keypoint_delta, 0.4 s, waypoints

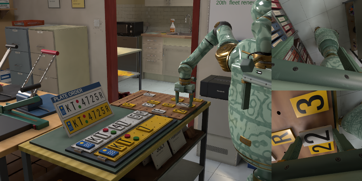R 278 570 1668, -1 100 -1, 84 1 -55, 75. L 322 272 723, 0 100 0, -38 0 92, 110. Base. Camera 629, 0 28 96, 100 1 0

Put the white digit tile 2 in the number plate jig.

R366484414509500495492499506 L500500500 B500500500
